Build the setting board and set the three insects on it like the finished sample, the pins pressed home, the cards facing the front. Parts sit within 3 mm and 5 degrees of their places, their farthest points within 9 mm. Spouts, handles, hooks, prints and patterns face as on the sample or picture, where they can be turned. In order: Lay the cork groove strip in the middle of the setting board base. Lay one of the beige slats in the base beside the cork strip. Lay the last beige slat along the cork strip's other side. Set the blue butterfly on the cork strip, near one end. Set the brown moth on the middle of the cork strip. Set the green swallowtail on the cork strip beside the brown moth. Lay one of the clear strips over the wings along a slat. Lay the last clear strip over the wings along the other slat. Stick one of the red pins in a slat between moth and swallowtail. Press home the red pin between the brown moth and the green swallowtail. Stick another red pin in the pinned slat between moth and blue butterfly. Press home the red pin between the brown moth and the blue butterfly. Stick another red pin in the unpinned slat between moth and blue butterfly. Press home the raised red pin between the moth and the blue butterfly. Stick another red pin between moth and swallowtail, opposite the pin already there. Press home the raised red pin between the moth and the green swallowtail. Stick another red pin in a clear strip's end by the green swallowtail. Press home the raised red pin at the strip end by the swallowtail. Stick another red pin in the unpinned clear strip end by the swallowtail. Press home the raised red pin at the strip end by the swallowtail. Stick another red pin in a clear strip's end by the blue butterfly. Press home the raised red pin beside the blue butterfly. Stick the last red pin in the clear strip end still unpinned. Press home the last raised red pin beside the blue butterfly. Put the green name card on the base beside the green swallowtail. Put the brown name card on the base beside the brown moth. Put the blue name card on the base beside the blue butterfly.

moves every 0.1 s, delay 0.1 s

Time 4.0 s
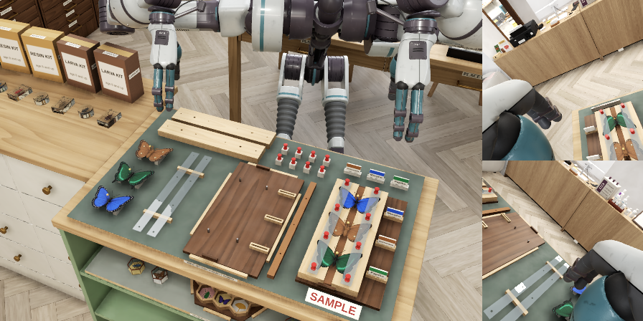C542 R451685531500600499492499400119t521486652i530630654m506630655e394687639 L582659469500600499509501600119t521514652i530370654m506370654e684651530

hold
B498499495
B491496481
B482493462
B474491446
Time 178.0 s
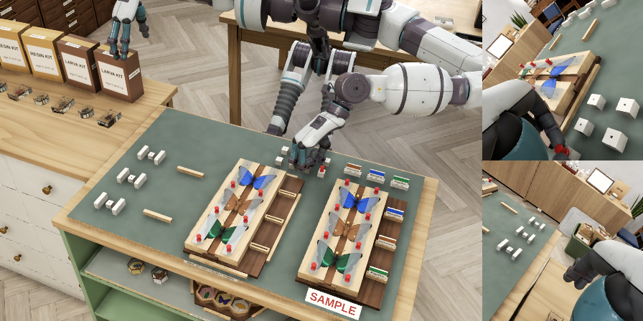C542 R416685593500600500463499407119t521486652i530630654m506630655e394687713 L544736507502598481584509554000t524456632i527429634m509447589e681690540

Lt501495499m500500496
L500496500m500500496
L500489500m500500496
L498482500500499500500m500500496
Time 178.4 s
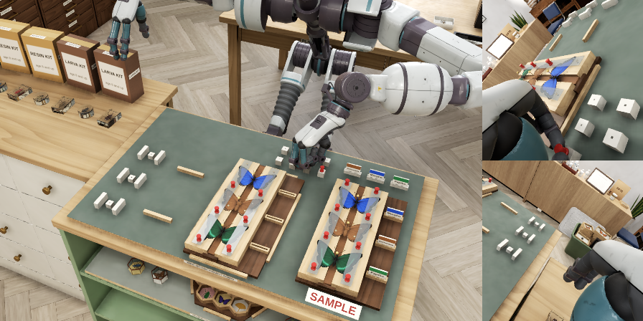C542 R416685592500600500463500407119t521486652i530630654m506630655e394687713 L544734507502598481584509554000t524456633i527430634m509447584e681689540

L494479499500497500500
L486480499500495500500m500499497e482490486
L478483499500494500500
L469486499500493500500
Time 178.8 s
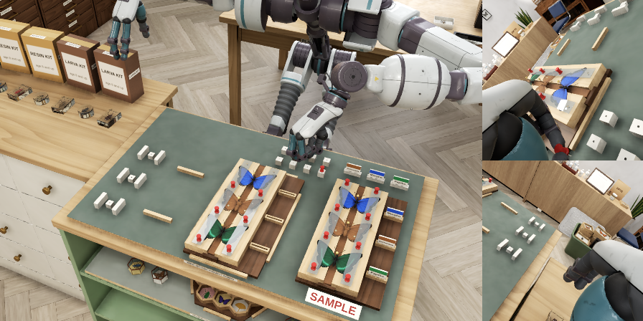C542 R416685593499600500463500407119t521486652i530630654m506630655e394687712 L539726507502598481581509558000t524456633i527430635m509446580e674686536

L460490498500493500500t501495498m500499498
L453494498499493500500
L448498498499493500500e442496471
L449500499499493500500
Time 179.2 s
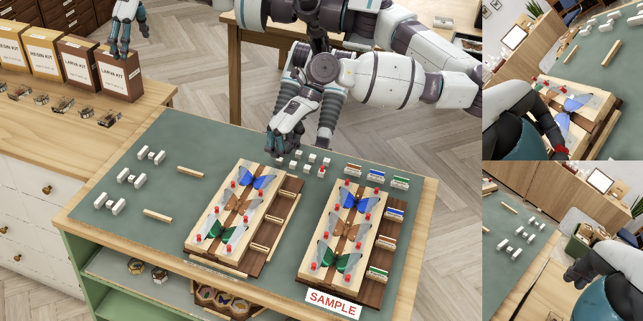C542 R416685592499600500463500407119t521486652i530630654m506630655e394687713 L521723506504598482574509566000t524455633i527430635m509445579e654685524

L453501499499493500500
L462504499500493500500
L471505499500494500500
L482506499499496500500e477500494
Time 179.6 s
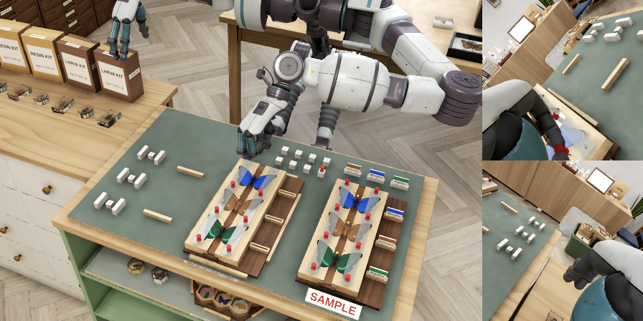C542 R416685593499600500463500407119t521486652i530630654m506630655e394687713 L505724506506598482568509573000t524455633i527430635m509445579e634685517

L491507500499498500500e489500497
L498506500
hold
hold
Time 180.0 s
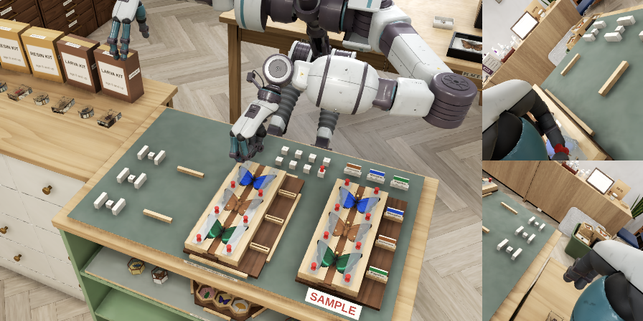C542 R416685593500600500463499407119t521486652i530630654m506630655e394687713 L502727506507598482566509574000t524455633i527430635m509445579e631686517

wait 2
L500501500501500500500
L500503500503500501500
L499504501503500501500
L500504500502500501500
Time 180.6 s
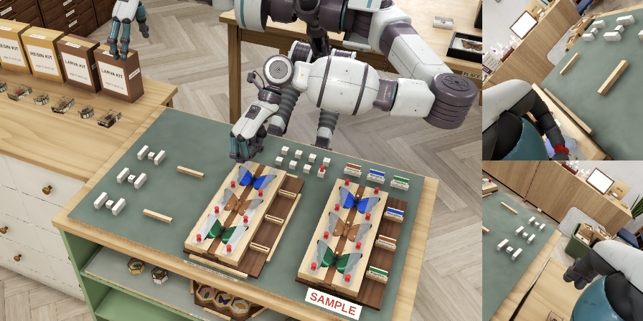C542 R416685593500600500463499407119t521486652i530630654m506630655e394687713 L502727506506599484566508575000t524455633i527430635m509445579e631687517

L500504500
L500505499
L500505500
L500505500
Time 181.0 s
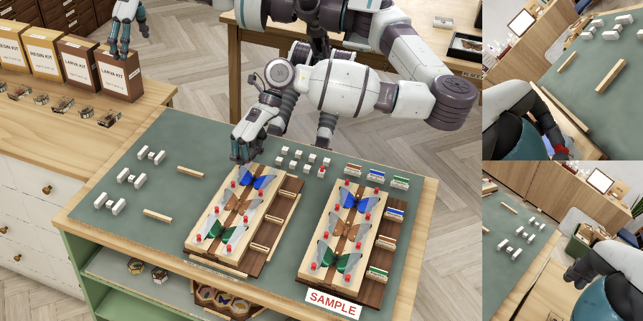C542 R416685593500600500463499407119t521486652i530630654m506630655e394687713 L502729506505599485566508575000t524455633i527430635m509445579e632688517

L500506500
L500506500
L500505500
hold
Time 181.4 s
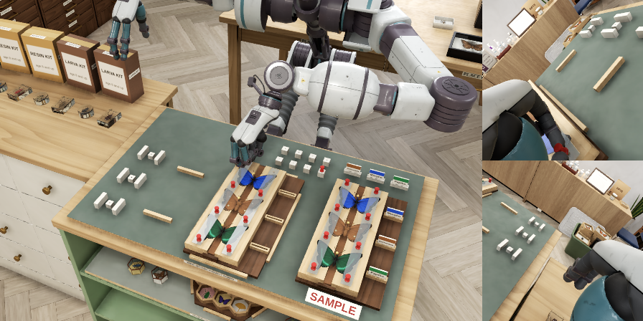C542 R416685593500600500463499407119t521486652i530630654m506630655e394687713 L502731506505599485566508575000t524455632i527430634m509445579e632689517

hold
hold
Lt500498499i500502499
L501501500t500499500i500501500
Lt500501500i500499500
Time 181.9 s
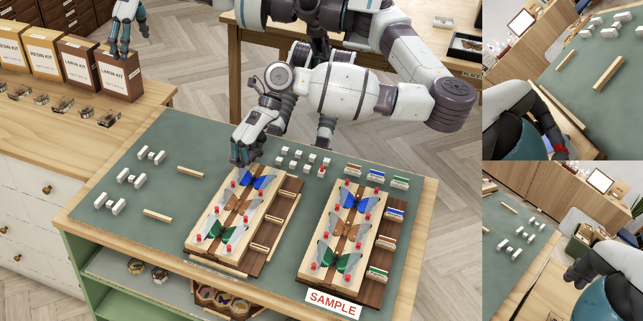C542 R416685593500600500463499407119t521486652i530630654m506630655e394687713 L502731506505599485566508575000t524455632i527429634m509445579e632689517

Lt500501500
Lt500502500i500499500
L500499500i500499500
L500492500t500504500i499495500
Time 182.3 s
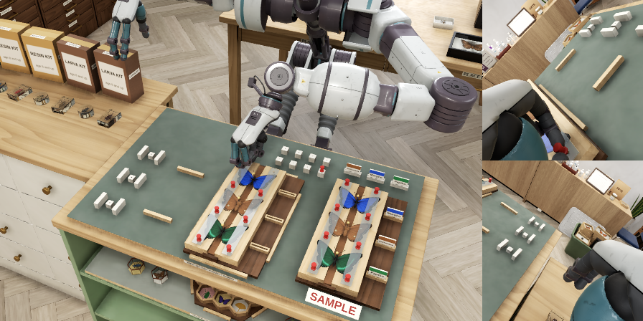C542 R416685593500600500463499407119t521486652i530630654m506630655e394687713 L503731506505599485566508575000t524457632i527428635m509445579e632689517

L500485501502500499500
L503484502507500498500e500488500
L506488504511500498500m500501506e503490501
L509495506512500498500t500501501i500499501m500500507e506495501
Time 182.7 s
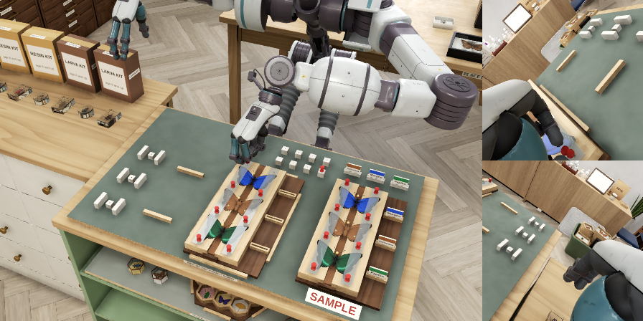C542 R416685593500600500463499407119t521486652i530630654m506630655e394687713 L504726507507599493566500575005t524460632i526423634m509445580e632685517

L509503507511500498500m500499509
L506506505m500500508
L502506502
L500509500m500501504
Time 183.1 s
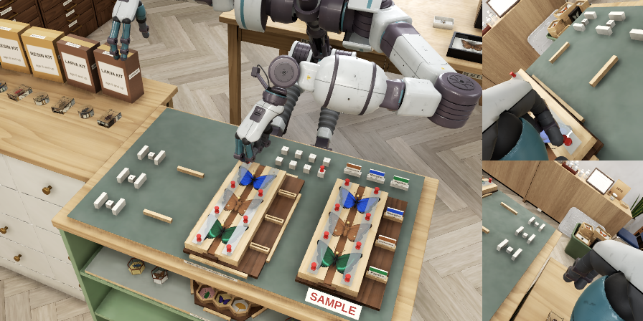C542 R416685593500600500463499407119t521486652i530630654m506630655e394687712 L506727510509600503566492575006t524461633i527424634m509445590e634686517

L500511500i499498501
L500511499
L500510500
Li499497503
